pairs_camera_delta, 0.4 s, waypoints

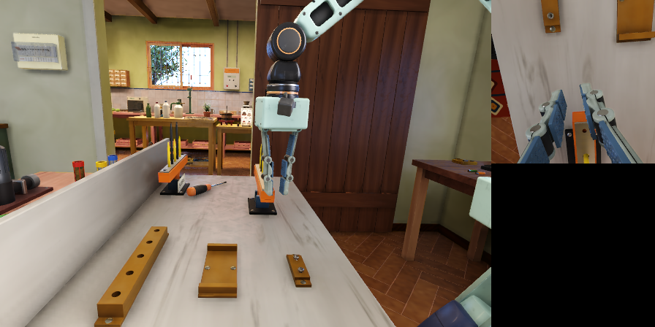R 67 45 566, -3 97 23, -98 2 -22, 22. Base. Camera 293, 3 -97 -22

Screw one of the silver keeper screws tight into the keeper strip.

position x=+27 y=+74 z=-79 rotation rx=+0.5 ry=-25.5 rz=-5.9 grip=+1 | base forward=+0 left=+0 turn_left=+0.0
